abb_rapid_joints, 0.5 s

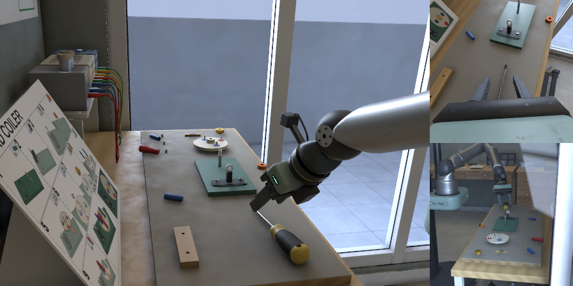R joints -63 68 -77 136 89 26 173, 444 -124 69, 26 -58 -77, -91 -41 -1, 52. Torso joints 463. Base. Camera 702 558 429, -20 -92 -32, -98 20 3
MoveAbsJ [-63.2,68.3,-76.9,136.4,88.8,26.0,172.9], vmax, fine, tool0;
g_MoveTo 51.7;
Set_torso [463.0];
Set_base [0.0,0.0,0.0];

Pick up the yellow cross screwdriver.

MoveAbsJ [-76.4,81.5,-89.5,135.9,78.9,44.3,171.1], vmax, fine, tool0;
